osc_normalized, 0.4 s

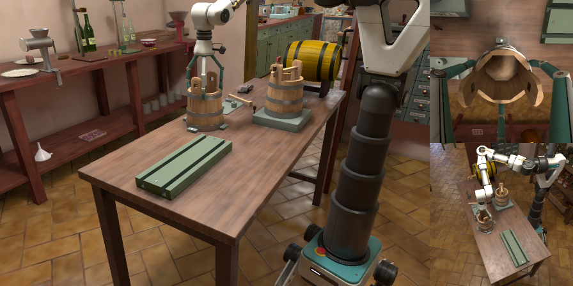R 164 -615 149, 1 0 -100, 96 -28 1, 138, tips 0 -74 199, 65 40 200, -66 38 200. Base. Camera 998 262 517, -64 -63 -45, -70 71 0

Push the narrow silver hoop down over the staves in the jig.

[0.003, 0.000, -0.009, 0.000, 0.000, 0.000, -0.40, 0.000, 0.000, 0.000, 0.000, 0.000, 0.000, 0.000, 0.000, 0.000, 0.000, 0.000, 0.000]
